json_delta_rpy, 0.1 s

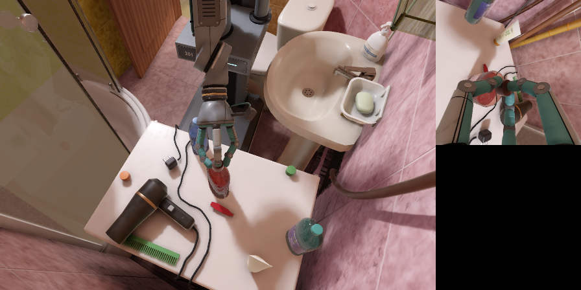R 637 232 174, 76 32 -56, 59 -69 41, 16, tips 0 -20 145, 6 3 139, -17 13 146. Camera 876 327 741, -44 -18 -88, -34 94 -2

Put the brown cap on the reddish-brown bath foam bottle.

{"arm": {"rotation": {"roll": -0.3, "pitch": -0.4, "yaw": -3.4}, "grip": 0.13}}
